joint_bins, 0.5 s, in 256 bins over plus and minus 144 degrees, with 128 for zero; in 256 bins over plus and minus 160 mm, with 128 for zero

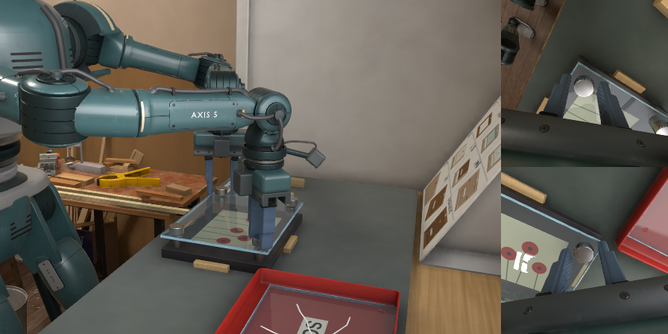R joints 80 14 -84 58 81 -88 4, 580 -91 72, -1 0 -100, 64 -77 -1, 36. L joints 72 35 -80 105 76 -94 -3, 431 121 70, -1 1 -100, 94 33 0, 36. Torso joints 418. Base. Camera 810 -882 431, -29 91 -28, 95 31 2

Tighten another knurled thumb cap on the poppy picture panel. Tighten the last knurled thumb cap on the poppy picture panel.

129 129 126 129 130 129 72 83 125 127 132 128 126 125 184 83 128 128 128 128
